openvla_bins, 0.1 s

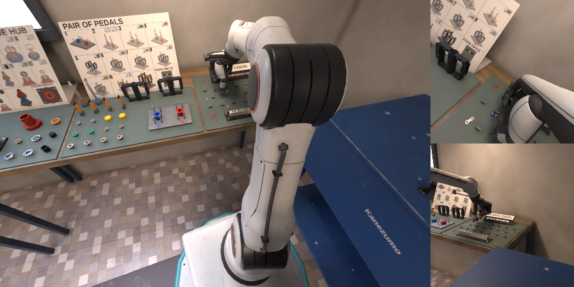R 9 -269 833, -5 61 79, -32 -76 56, 9, tips 25 45 154, 25 89 157, 9 62 105, -14 57 93, -30 55 84. Base. Camera 510, -1 -62 -78

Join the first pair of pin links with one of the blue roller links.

128 128 128 128 124 123 16 128 127 128 128 128 128 128 128 128 128 128 128 128 128 128 128 128 128
